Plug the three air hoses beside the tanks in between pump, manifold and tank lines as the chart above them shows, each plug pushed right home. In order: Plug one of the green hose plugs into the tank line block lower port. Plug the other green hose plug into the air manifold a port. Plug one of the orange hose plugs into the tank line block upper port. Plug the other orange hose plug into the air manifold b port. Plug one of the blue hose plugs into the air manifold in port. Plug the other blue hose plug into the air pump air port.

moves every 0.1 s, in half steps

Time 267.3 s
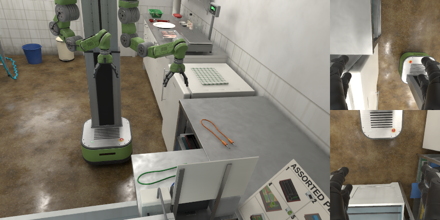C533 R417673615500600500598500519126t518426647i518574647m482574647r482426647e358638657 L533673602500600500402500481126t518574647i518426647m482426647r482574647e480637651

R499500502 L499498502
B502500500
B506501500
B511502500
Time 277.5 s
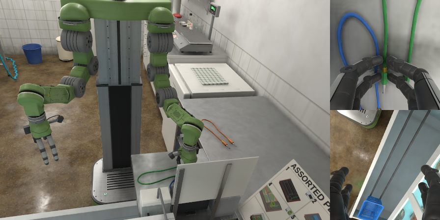C533 R391673435500600501561500421126t518426647i518574647m482574647r482426647e401638506 L539701439500600499465501594003t518509646i518489646m482487647r482512647e514648513

Lt500484492i500522489m500524488r500475487
L499500504i500518491r500476488
L499490502t500506502i500496503m500504500r500499500
L499478502t500507503i500495504
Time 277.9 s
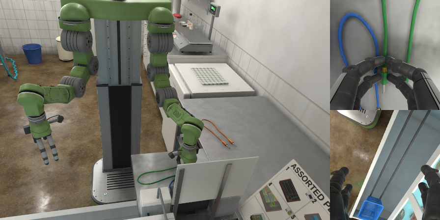C533 R391673435500600501561500421126t518426647i518574647m482574647r482426647e401638506 L539700440500600500465500594000t518507646i518493645m482487647r482512647e514647513

L501462502m500505500
L501454502t500502501i500498501m500506499r500497499
L501454502t500499499i500500499m500506498r500496499
L499462502t500499499r500496499
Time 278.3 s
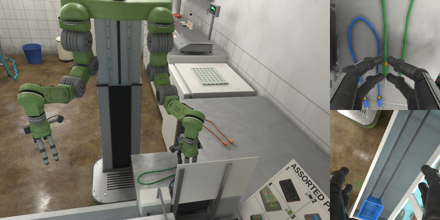C533 R391673435500600501561500421126t518426647i518574647m482574647r482426647e401638506 L539691440500600500465500594004t518510647i518490647m482492646r482510647e514644512

L501478502m500500499r500499500
Lm500498500
L501498502m500498501r500501500
hold
Lt500503500i500497500m500496500r500504500
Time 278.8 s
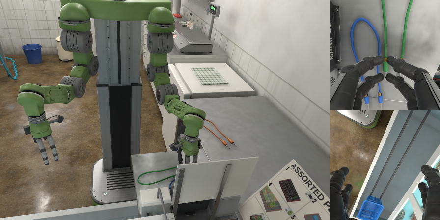C533 R391673435500600501561500421126t518426647i518574647m482574647r482426647e401638506 L539690440500600500465500594004t518510646i518490646m482490647r482509646e515643512

Lt500509500i500491500m500491500r500509500
Lt500514500i500486500m500486500r500514500
Lt500514500i500485500m500485500r500515500
Li500490500
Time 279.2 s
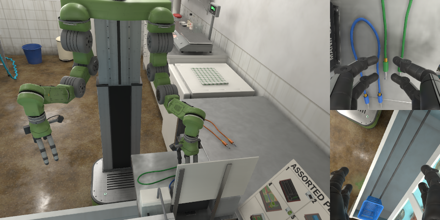C533 R391673435500600501561500421126t518426647i518574647m482574647r482426647e401638506 L539690440500600500465500594030t518523646i518478646m482478647r482522646e515643512

hold
Lr500502500
hold
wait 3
L499492502
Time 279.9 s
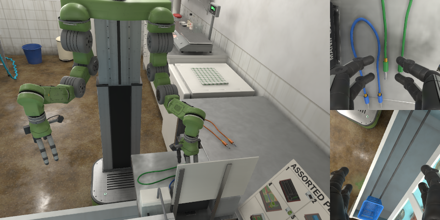C533 R391673435500600501561500421126t518426647i518574647m482574647r482426647e401638506 L539690440500600500465500594039t518527646i518473646m482473646r482527647e515643512

L499486502
hold
hold
hold
hold
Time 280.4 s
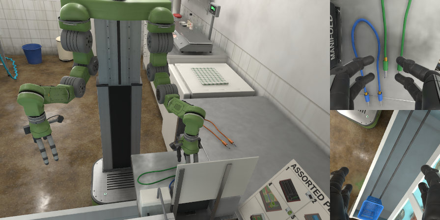C533 R391673435500600501561500421126t518426647i518574647m482574647r482426647e401638506 L539688440500600500465500594039t518527646i518473646m482472646r482527647e515642512

L501512502t500496500i500505500m500505500r500495500
L499530504500498500500
L499548504500496500500t500496500r500495500e497518505
L499556504t500496500i500505500m500504500r500495500
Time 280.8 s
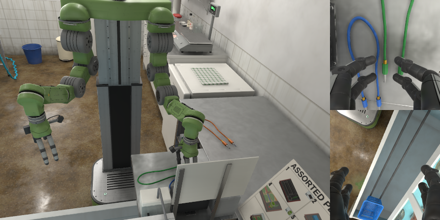C533 R391673435500600501561500421126t518426647i518574647m482574647r482426647e401638506 L539694440500600500464500593030t518523646i518477646m482477646r482523647e514644512

L499548504500498500500t500496500m500504500r500495500
L501530502t500496500i500505500m500504500r500495500
L500512500t500496500i500505500m500504500r500495500
Lt500496500m500504500r500495500
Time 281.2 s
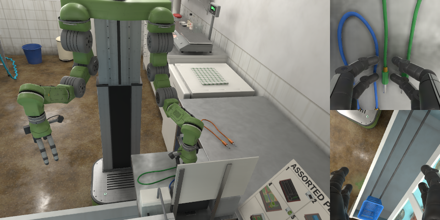C533 R391673435500600501561500421126t518426647i518574647m482574647r482426647e401638506 L539701440500600500463500593020t518518646i518482646m482481646r482517647e514647513

L499504504t500496500i500504500m500504500r500495500
Lt500496500i500504500m500504500r500495500
Lt500496500i500504500m500504500r500495500
Lt500496500i500504500m500504500r500497500
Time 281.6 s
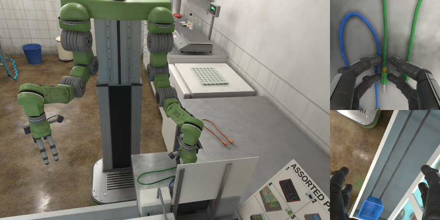C533 R391673435500600501561500421126t518426647i518574647m482574647r482426647e401638506 L539701440500600500463500593013t518514646i518485646m482485646r482512647e514647513

Lt500497500m500499500r500500499
Li500504501m500499500r500500499
Lt500497499i500504499m500507498r500493498
Lt500496498i500507497m500511497r500489497
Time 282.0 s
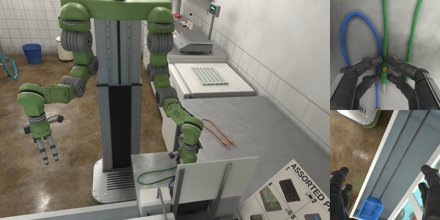C533 R391673435500600501561500421126t518426647i518574647m482574647r482426647e401638506 L539701440500600500463500593006t518510646i518488646m482486647r482511646e514647513

Lt500496498i500507497
L499502504
L499494504
L499482504
